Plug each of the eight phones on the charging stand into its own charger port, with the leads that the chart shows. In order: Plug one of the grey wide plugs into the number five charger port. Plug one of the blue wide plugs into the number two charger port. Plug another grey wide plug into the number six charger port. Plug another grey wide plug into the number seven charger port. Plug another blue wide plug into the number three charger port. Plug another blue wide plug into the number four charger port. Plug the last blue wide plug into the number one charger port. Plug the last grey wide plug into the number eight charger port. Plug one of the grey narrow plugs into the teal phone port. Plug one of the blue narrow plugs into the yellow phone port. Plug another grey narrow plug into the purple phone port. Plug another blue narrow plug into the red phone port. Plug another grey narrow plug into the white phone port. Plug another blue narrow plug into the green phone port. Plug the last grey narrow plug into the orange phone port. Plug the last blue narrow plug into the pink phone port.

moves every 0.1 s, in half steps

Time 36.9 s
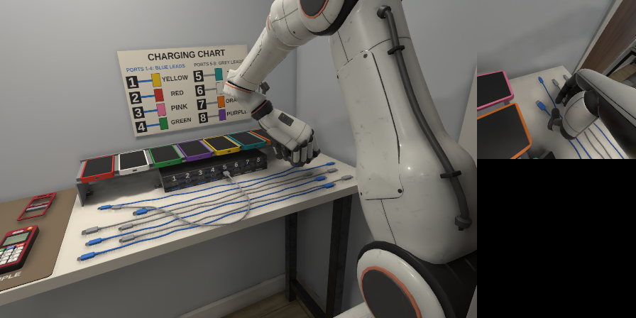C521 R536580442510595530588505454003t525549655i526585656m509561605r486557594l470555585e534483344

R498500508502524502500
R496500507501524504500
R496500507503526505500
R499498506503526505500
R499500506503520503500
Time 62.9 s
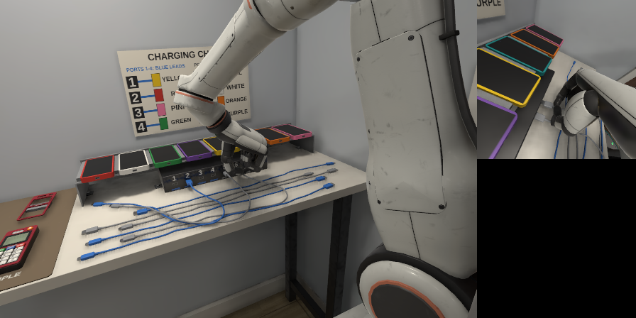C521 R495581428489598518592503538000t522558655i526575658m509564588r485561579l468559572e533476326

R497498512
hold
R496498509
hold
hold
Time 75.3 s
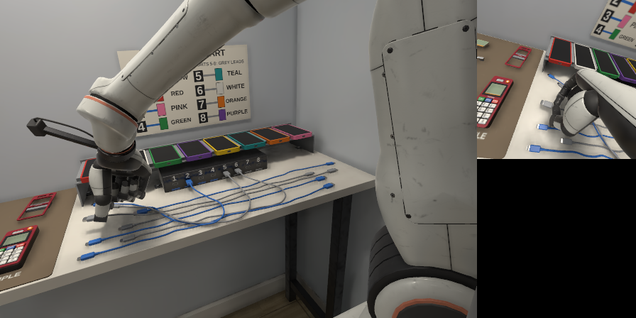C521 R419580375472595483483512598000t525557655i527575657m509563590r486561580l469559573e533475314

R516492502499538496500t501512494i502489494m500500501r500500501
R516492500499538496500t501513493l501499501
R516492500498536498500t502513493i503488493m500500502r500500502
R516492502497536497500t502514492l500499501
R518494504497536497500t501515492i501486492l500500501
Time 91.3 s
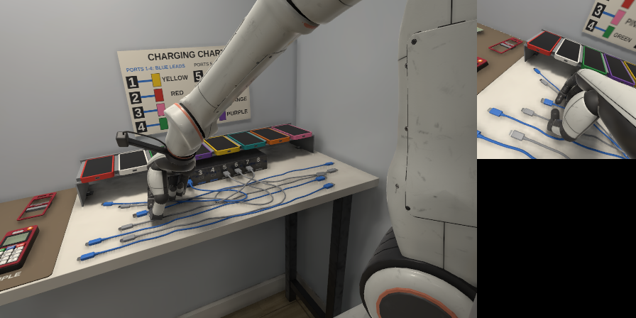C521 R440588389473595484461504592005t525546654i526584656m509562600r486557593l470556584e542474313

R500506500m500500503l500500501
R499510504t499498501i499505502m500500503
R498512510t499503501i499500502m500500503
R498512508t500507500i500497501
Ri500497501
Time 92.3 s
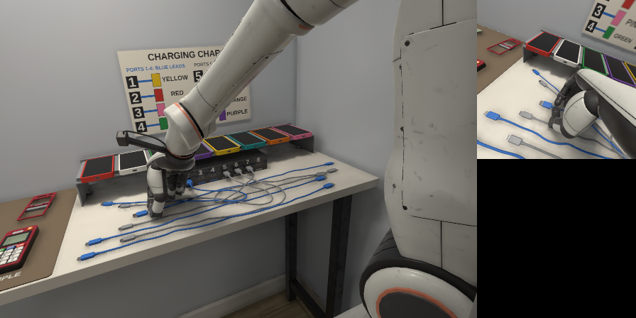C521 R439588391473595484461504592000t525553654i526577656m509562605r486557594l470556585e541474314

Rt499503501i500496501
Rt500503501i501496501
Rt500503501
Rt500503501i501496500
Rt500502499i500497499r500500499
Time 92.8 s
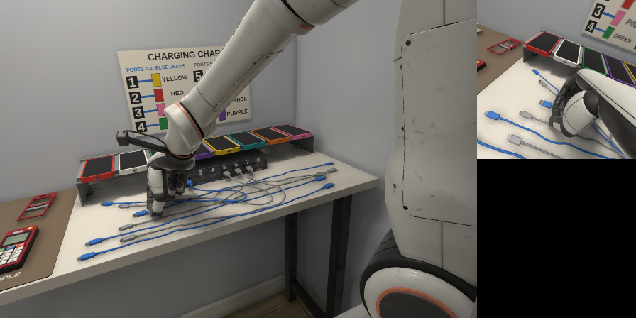C521 R439588391473595484461504592000t525556655i527574657m509562605r486557594l470556585e541474314

Rt500509495i501490494m500500497r500500496l500500497
Rt502516491i503484490m500499495l501500496
Rt502519490i504482489r500500496l501501496
Rm500500495r500500496l501501496
R503504497m500500495r500500496
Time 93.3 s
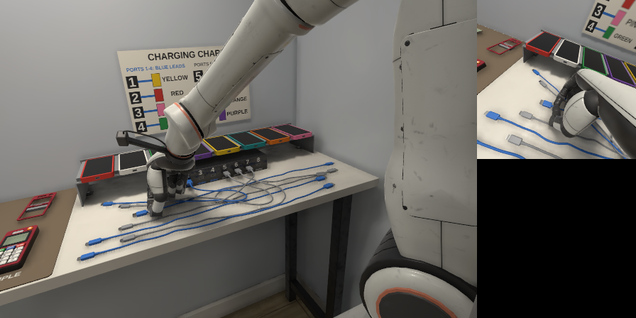C521 R439588391473595484461504592000t525556654i527573656m510561599r486557589l470557580e541474314

R503498497m500500496r500501496l501501497
R503490497m500500496r500501496l500501497
R500480498i504482488m500500496r499501496l500501497
R500470500t502515492i503485491m500500496r499501496l500501497
R502470500t501511495i502489494m500500496r500501496l500501497
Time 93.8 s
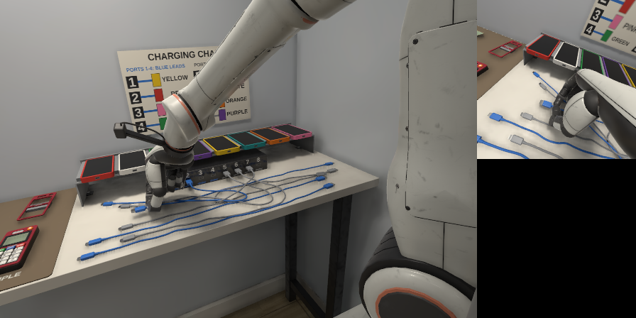C521 R439583390473595484461505592000t525556655i527573657m510561592r486558582l469559574e542474312

R502480500t501509496i502491495m500501497r500501497l500501497
Rm499502498r500502498
Rr499502499
Rm500502499r499502499
Rm500501500
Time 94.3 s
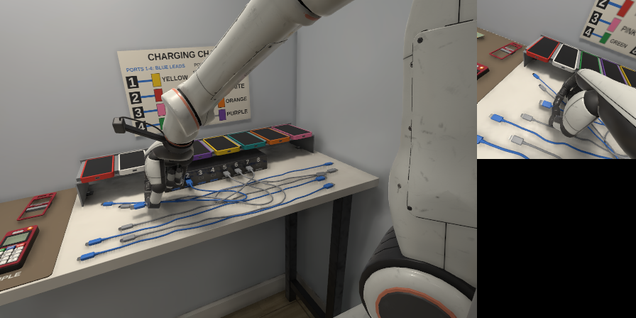C521 R439582390473595484461505592000t525556655i528573657m509564588r486560579l469559572e543473312

R502498498500502500500r500501500
R505496497500512498500
R505494497498524498500
R507492497498532498500t500511495i501490494
R507490497500534498500t501513493i502488492
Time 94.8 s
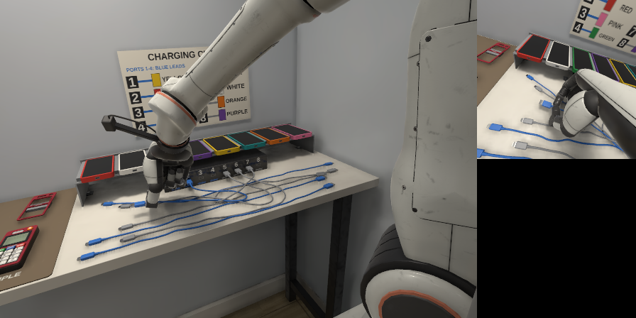C521 R440581390472595488479506598000t525556655i528573657m509564589r486561579l469559572e544473311

R507490497501536496500t501514492i502486491
R507490497499538496500t501516491i500484489
R509490498499540496500t502515492i497486491l500500501
R509492498499540496500t504512494i501488492m500499502r500500501
R509492498498538498500t504509496i501490494m500499503r500499503l501499503
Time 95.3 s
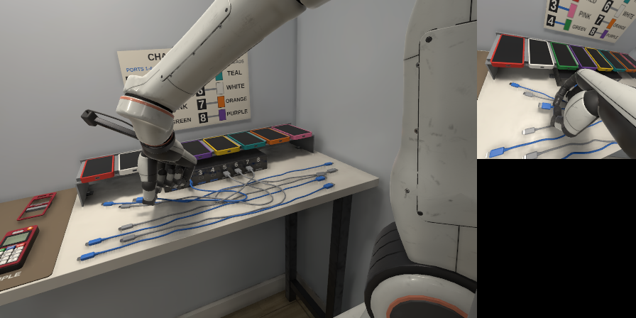C521 R442578390471596498515507599000t522557654i529573657m509563590r486561580l468559573e542473311

R511492498498538498500t503506497i499493496m500499504r500499504l502498503
R513492499497540497500t504504498i500495497m500499505r500499505l501498504
R513494499497538495500m500499505r500499504l501499504
R515494499497538495500t504506497i501494496m500500504r500499503
R516494502497538497500t504507497
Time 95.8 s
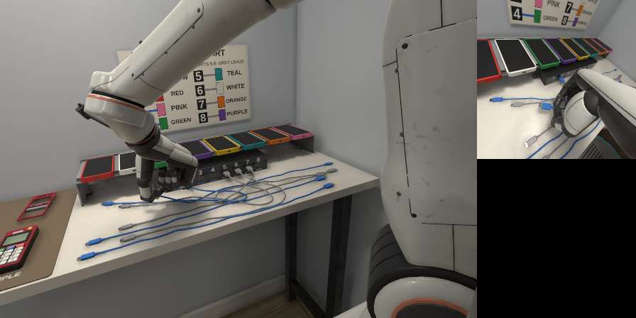C521 R445576390474596506550508586000t520556654i527573657m509562597r486559586l470557578e537474313

R520494502497538497500i501493496
R524496503497538497500t505508497i502492495
R526496504496538499500
R532496505496538499500t505509496i502491495r500500499
R545498508497538497500i501491494m500500499l500500499
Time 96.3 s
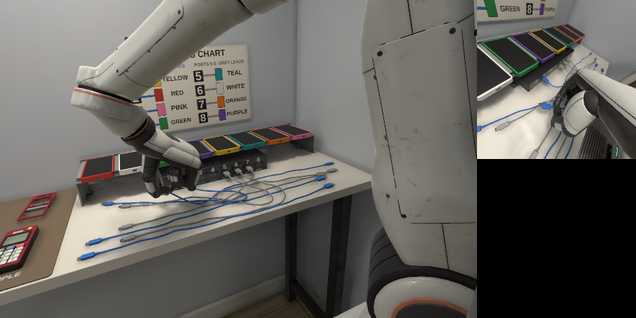C521 R452575392478597513577509563000t521557655i528573657m509562597r486559586l470557578e531475315

R559502513497538497500t505510496i501490494
R577506521496538499500t505510495r499500499
R591510531496534499500t505511495i502489493m500500499l501500499
R584518545496528499500t505512494m500500498r500501498
R554528561498520500500i503488492l501501499
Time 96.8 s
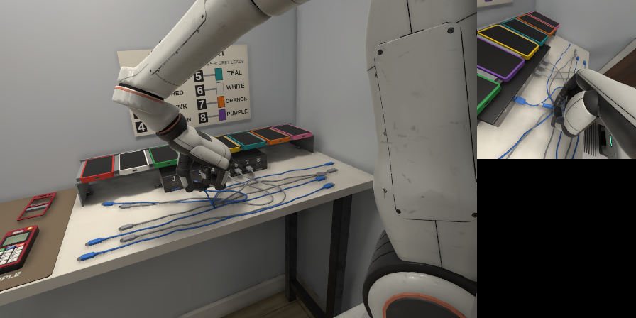C521 R471578399482597515592511539000t520557655i527572657m509562595r486559585l470557577e534475317

R520530566498512498500t506513494l500501499
R496522556t506513493i503487491m500500499
R487512540t506514493r499500499l500500499
R488504528i503486491m500501499
R492500517t506515492m500501499r500501498
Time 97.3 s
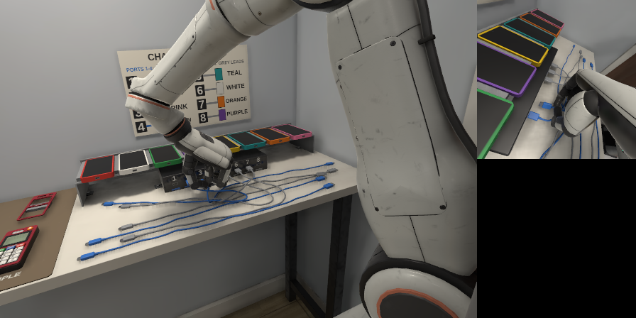C521 R471583413484598515594510534000t520557655i527572657m509563593r485559583l469558575e526478326

R498498508t506514493m500501498r500501498l501501498
Ri503487491m500501497r500501497
Rt505509496i502491494m500501496r500501497l500501497
Rt505510495i502490493
R502496500500504502500i502491494
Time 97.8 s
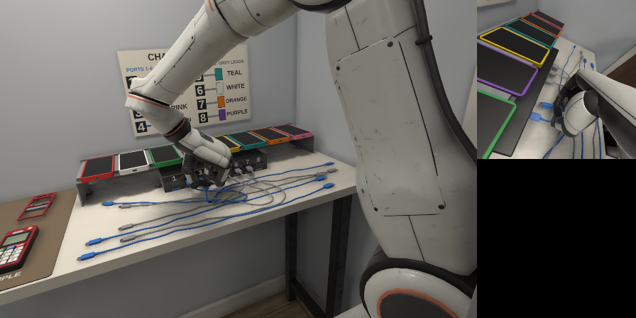C521 R471583413484597516594510534000t520557655i527572657m509564589r486561580l469559572e525478326

R499494506499514504500
R498494510499518504500t505510496
R501496506t505511495i502490493
Rt505512494i502488492
hold
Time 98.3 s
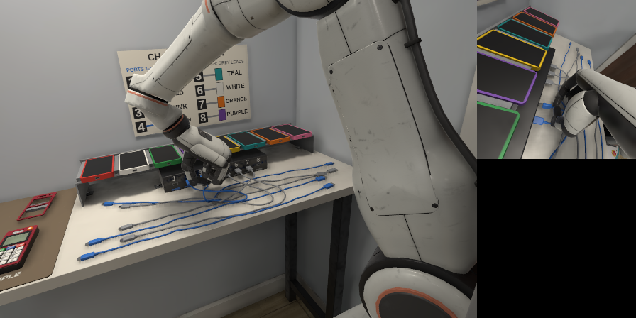C521 R470582415483597517596512525000t522557655i529572657m509564589r486561579l469559572e524479328

Rt505509495i501491494r499501499
hold
R503492497500494500500
R507480489500482500500
R510470484502470498500
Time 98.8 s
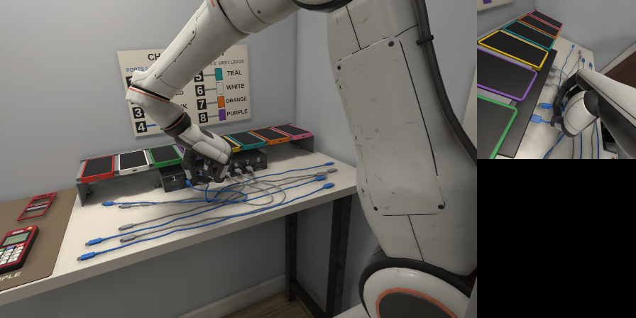C521 R471580413482597515593512534000t522557655i529572657m509564589r485561579l469559572e526478326

R510466482502466498500t504511495i500490493
R508468483502464498500t504512494i500488492
R502472482502464498500t505514493i502486491
R496476481503464497500t505516492i501485490
R490482479503464497500t503518490i498484489
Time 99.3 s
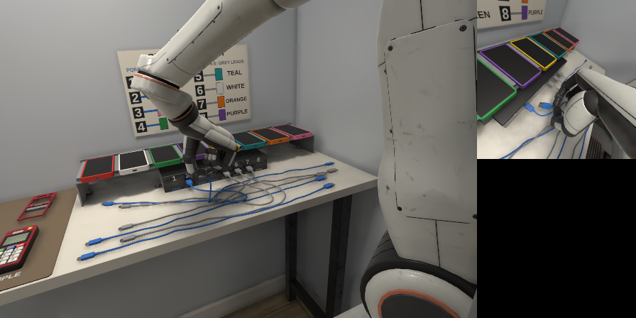C521 R471573408480598510577509564000t521557655i528572657m509564589r485561579l468559572e537474316

R484490480502466498500t505520489i502481487
R478494481502466498500
R473498482502464498500
R472500479502464500500
R470500479502464500500
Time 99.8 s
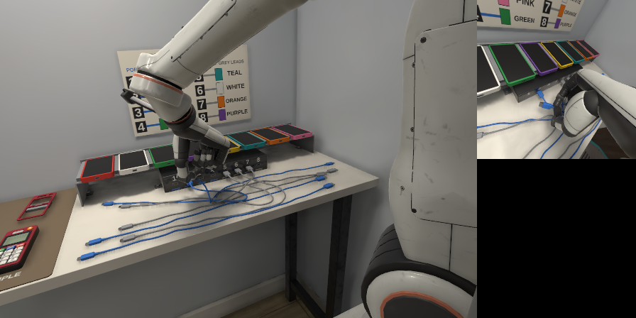C521 R464572403480598506554506584000t521557655i527572657m509564589r485561579l468559572e543473311

R469502481502466500500
R469502481502466500500
R470502479504464501500
R468502478504464501500
R469502481502464502500
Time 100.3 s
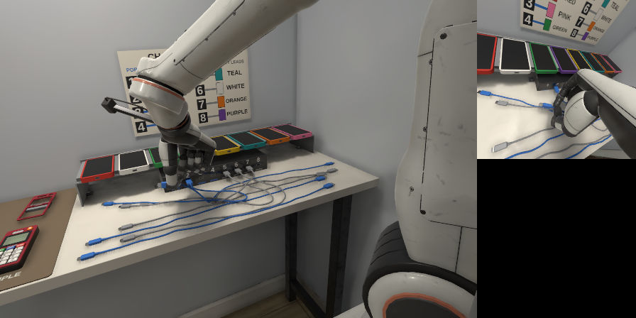C521 R454573397480598501520504598000t521557655i527572657m509564589r485561579l468559572e546473309

R469500481502464502500
R469500481503464503500
R469504481503464503500
R469506481502464502500
R471516481502466502500
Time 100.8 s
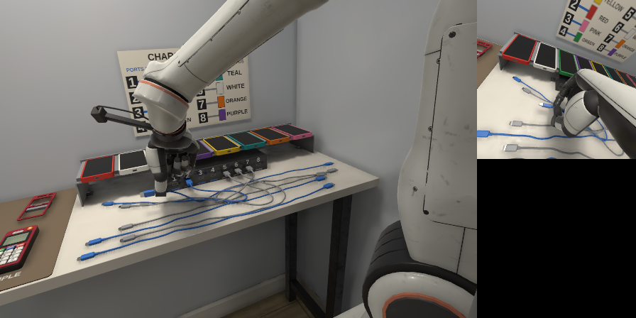C521 R445575391480598496485501599000t521557655i527572657m509564589r485561579l468559572e547473308

R473534484502470502500
R480548487502476502500
R491552494
R500544498
R502532500
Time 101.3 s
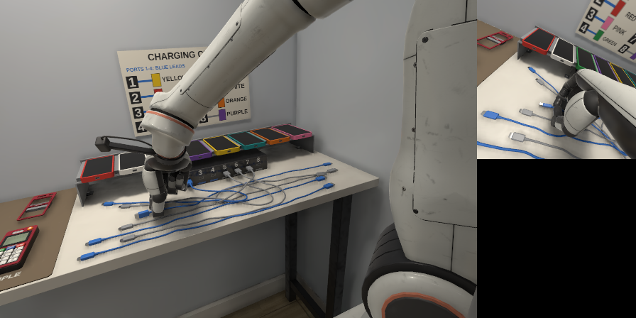C521 R442587389481598494471500596000t521557655i527572657m509564589r485561579l468559572e543473311

R502518500t506518490i503483488m500499501r500500501l500500501
Rt505507495i501495494m500501504r501497504l502497503
R502508498500500500500t504493500i499510498m499499509r500499507l501498506
Rt503487502i498516500m499496512r500498508l501498511
Rt503485503i497516501m500499507l501499509
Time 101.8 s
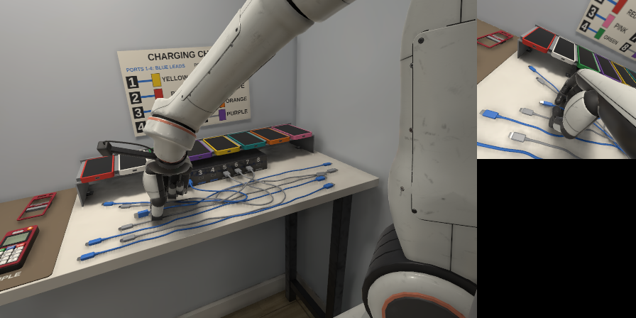C521 R441588389480598494471500596000t525551653i526585656m509561600r486559588l469556581e542473312

R504504501t501487503i498508501m500500503r500500503
Rt501490502i499504501m500500503r500500503
Rm500500503r500500503
R504498499498500502500t499494502m500500503r500500503
R508482502494502507500m500500502r500499502
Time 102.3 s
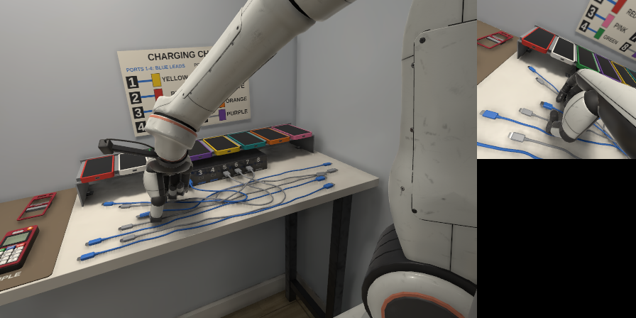C521 R442587389479597493471501596015t525540655i525591657m509562604r486558592l470556584e542473311

R513466505492504510500t498505500i500496500r500499502
R517456508489504512500t499508499
R513464507490502510500t500507499i501495500
R505480503
Ri500498500
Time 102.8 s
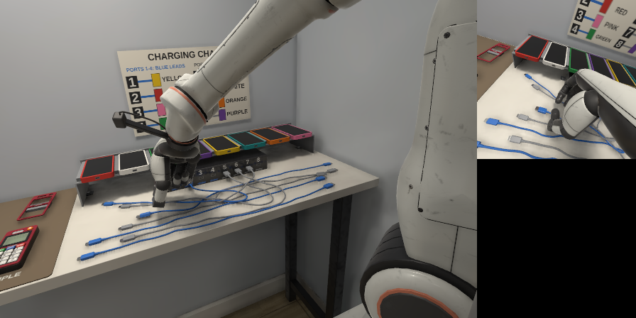C521 R444580390471595487473505596005t524547654i525586657m509561605r486557594l470556584e547473308

Rt500497500
R502500500t501502498i501493497m500500499r500500499l500500499
R491504496498496500500t500502500i500499500m500501501r500500501l500499500
R468516487494488499500t501506498i501495498m500501499r500500499l500500499
R460524485492486498500t499500501i499503501m500500501r500500501l501500501
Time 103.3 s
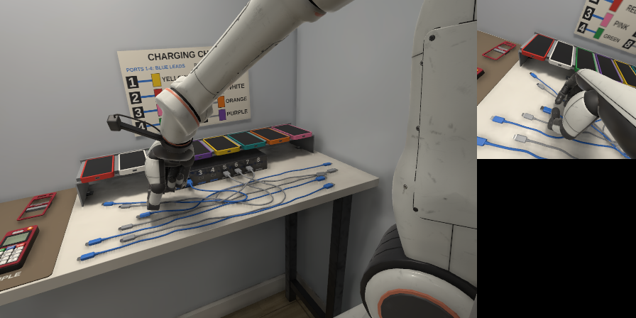C521 R439582388473595483468508594000t525551653i526581655m509562604r486557593l469555584e545473310

R477524491494492499500
R495518497
R502512500
R502500500
R502486498
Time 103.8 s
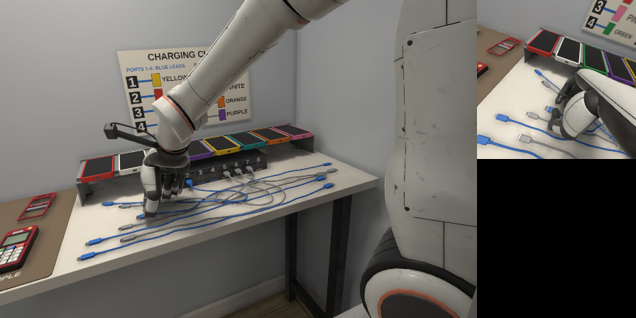C521 R437585387474595480466510594003t524548654i525585656m509561605r486557594l470555585e541474313

R514474503
R541470509
R549478511
R529488507
hold
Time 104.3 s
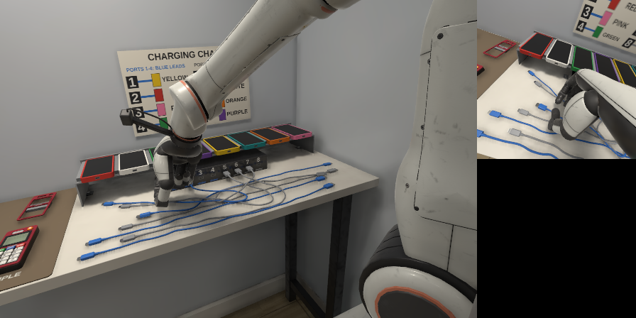C521 R445580389473594480466510594003t524548654i525585656m509561605r486557594l470555585e547473309

hold
hold
hold
R495526497492498498500
R485550493487498495500
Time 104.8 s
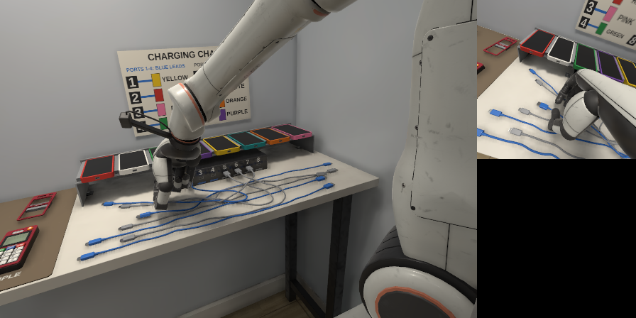C521 R444584388475594477466514593003t524548654i525585656m509561605r486557594l470555585e545473310

R485550493
R494528492
R502518492t501503500i500500502
R502518492t500505500i500498502
Rt500505500
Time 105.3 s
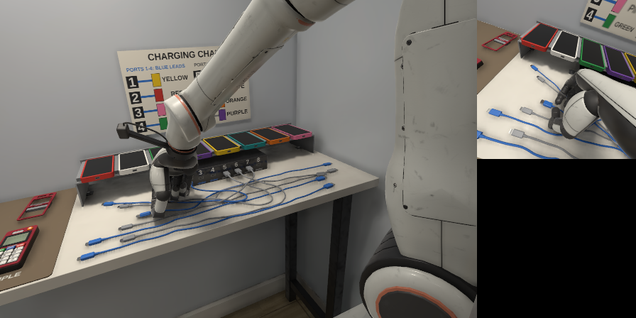C521 R442588388475594476466514593000t524552654i526581654m509561605r486557594l470555585e541474314

Rt500504500i500498502
Rt500503500i500498502
Rt500503500
Rt500503500i500498502
Rt500503500
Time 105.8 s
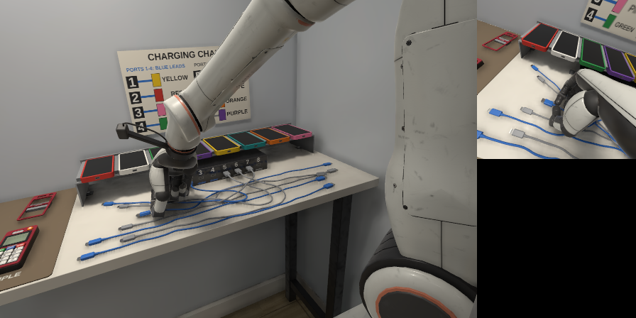C521 R442588388475594476466514593000t524556654i527578655m509561605r486557594l470555585e541474314

Rt500504500i499503502
hold
Rt500504500
hold
Rt500499500
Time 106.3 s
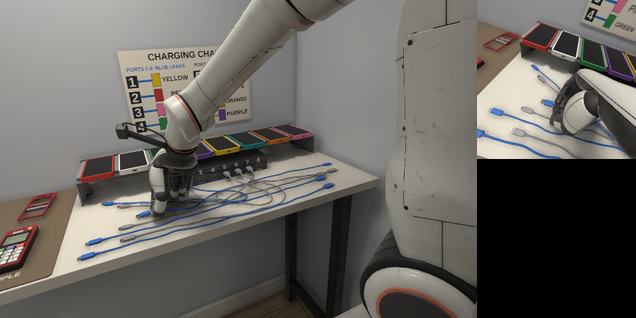C521 R442588388475594476466514593000t524559654i526579655m509561605r486557594l470555585e541474314

Rt501502498i500499500m500500499r500500498l500500499
R503516495m500500497r500500497l500500497
R503508495m500500496r500500496
R503502495l500501498
R503494495496500499500r500501498
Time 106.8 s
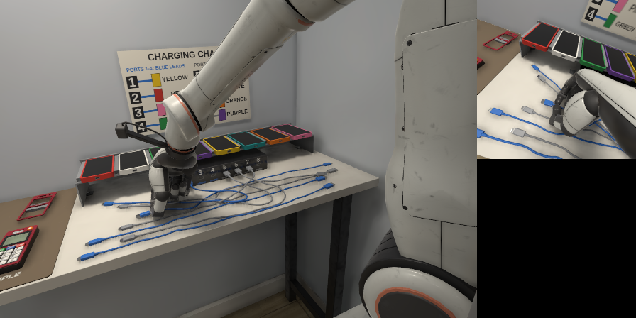C521 R442588387476594476466515593000t525559653i526579655m509562601r486557590l470556582e541474313

R503484497m500500499l501500499
R502474498
R502470500m500500499
R502480500t500503499i500498499m500500498r500500498l500501498
Rm500500496r499501497l500501497
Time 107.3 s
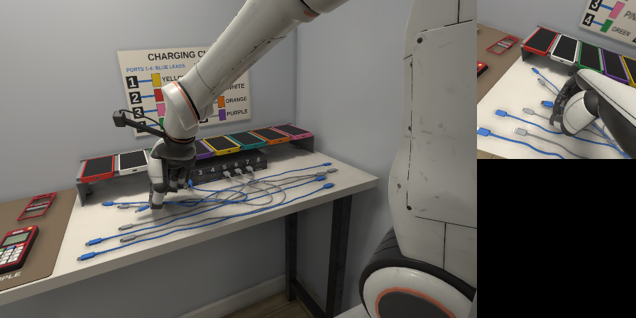C521 R442582387476594475466516593000t525559653i526579655m509562599r486558588l470557580e543473312

Ri500497499m500500496r499501496l500501497
Rt500502500i500499500m500501497
R502498498500502500500m500501499r500500499
R504500499508508502500t500502499i500498499m500500501l501500500
R504500499516514504500t500503498i500497499m500500501
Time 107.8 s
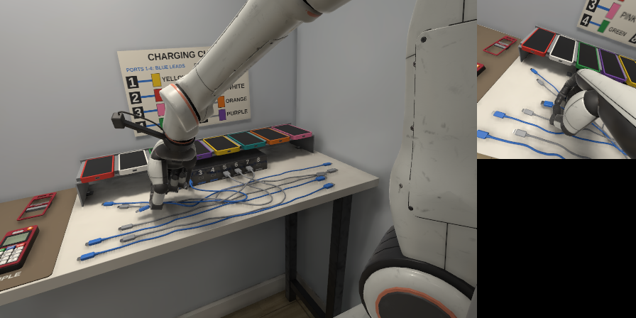C521 R442583387475594479470513594000t525560654i526580656m510562597r486558586l470557577e544473311

R505500497518516504500i501496499m499500500
R503502497518516504500t501504498
R503502497518516504500t500502499i500498499
R501502496518516504500t500503499m500500502r500500501l500499501
R501504496518518504500r500500502l500499502
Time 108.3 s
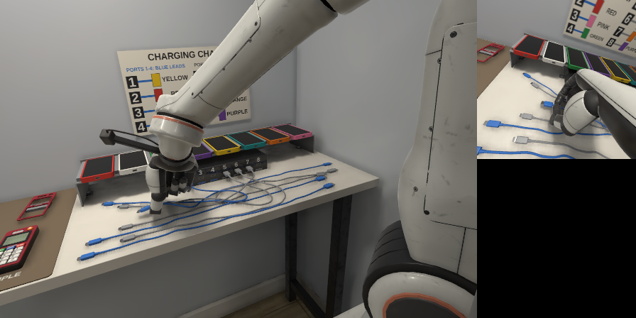C521 R442583388469595499484496599000t525559654i526579656m509562597r486558586l469557578e547473308

R500506498520518504500m500500503r500500502
R500508498520518504500i501497498l501500501
R500514498518518502500t501504498i501496498m500500501
R500514500516514502500t500503498
Rt500497499i500500499m500500502r500499502l501499502
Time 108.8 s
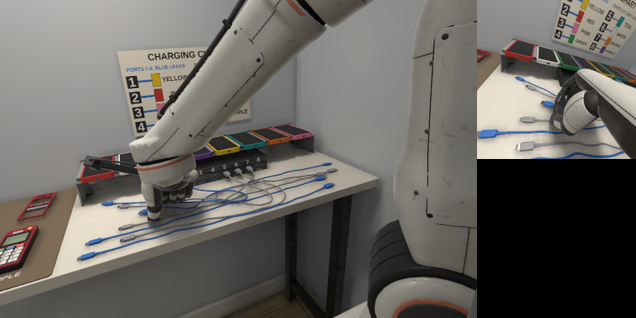C521 R442586388468593518498480598000t525560654i526579656m509562599r486558588l470557580e544473309

Rt500490501i499505501m500499505r500500503l501499504
Rt500488501i499507501r500500503l500499504
Ri499506501m500500503r500500503
Rm500501502r500500503l500500502
Rr500499502
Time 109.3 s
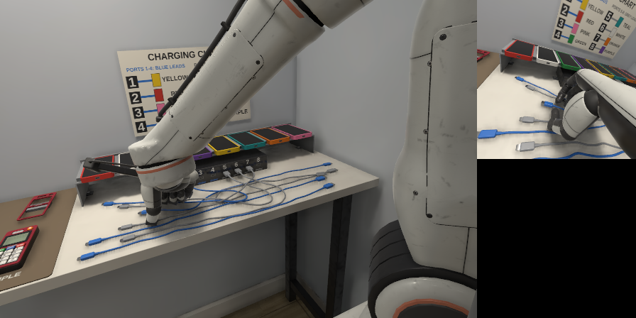C521 R442586388468593518498480598005t525548655i525586657m509561604r486558593l470555584e544473309

Rt500499500
R502496500497498497500
R502488502488492491500t500499500
R499480506480486487500
R494476507478484487500
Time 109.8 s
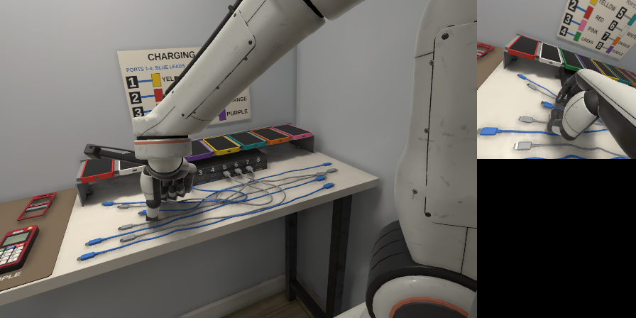C521 R442584389474596507491491599007t525547654i525587657m509562605r486557594l470555585e545473309

R492476506479484485500
R490480506479484485500t500501500i500499500
R488482506479484485500t500504499i500497499m500500498r500501498l501500498
R489484504482488488500t500501500i500499500m499500500r500501500l501500500
R496492501491494494500m500500501r500500501
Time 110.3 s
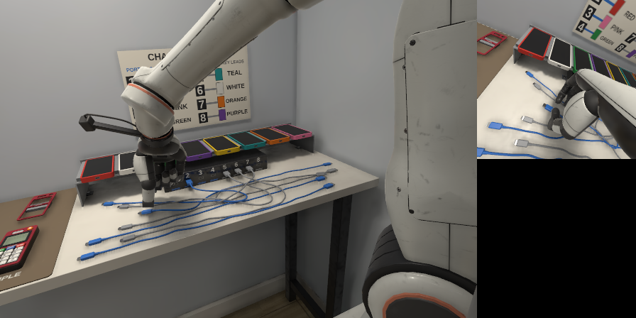C521 R440579389486598487479510597004t525549654i525586656m509562604r486557593l470555584e540474313

Rl500500501
hold
R502498498500500500500
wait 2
R501528504494514499500t500499500
R503552507490524500500
